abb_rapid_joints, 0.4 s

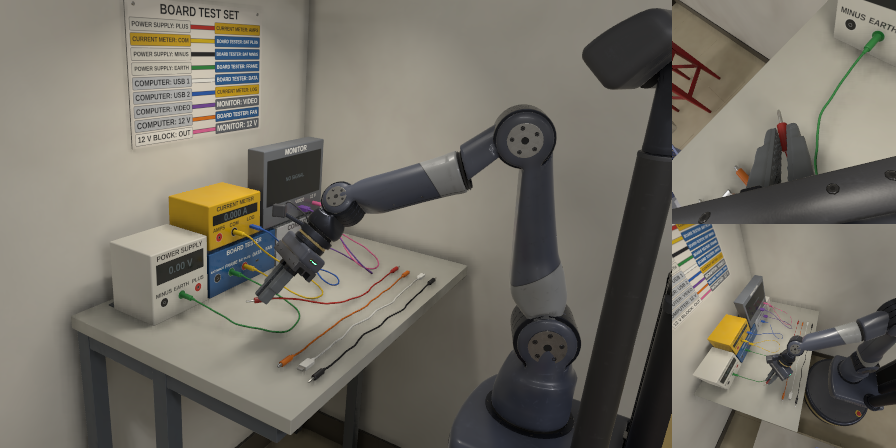R joints -19 19 93 40 38 -62, 516 249 100, 38 55 -74, 82 -57 0, 9. Torso joints 275. Base. Camera -85 1008 569, 49 -81 -32, -85 -53 6
MoveAbsJ [-18.6,19.3,93.3,40.1,38.4,-62.1], vmax, fine, tool0;
g_MoveTo 9.1;
Set_torso [274.6];
Set_base [0.0,0.0,0.0];

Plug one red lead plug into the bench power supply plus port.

MoveAbsJ [-20.5,21.8,90.0,24.1,29.6,-34.3], vmax, fine, tool0;
g_MoveTo 0.0;
